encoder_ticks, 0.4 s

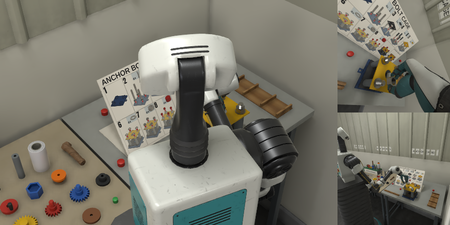R joints 19 13 103 -1 -84 -9, 516 -356 208, -1 -32 -95, 100 3 -2, 25, tips 14 28 124, 19 68 128, 2 67 127, -10 40 66, -21 39 59. Torso joints 456. Base. Camera -539 243 1237, 70 -28 -66, -39 -92 -2
2265,2198,3217,2033,1088,1950,25,14,28,124,19,68,128,2,67,127,-10,40,66,-21,39,59,456,0,0,2048

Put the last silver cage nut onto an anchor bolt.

2246,2192,3203,2024,1117,1959,10,14,44,120,19,61,127,3,57,124,-10,40,66,-21,39,60,456,0,0,2048
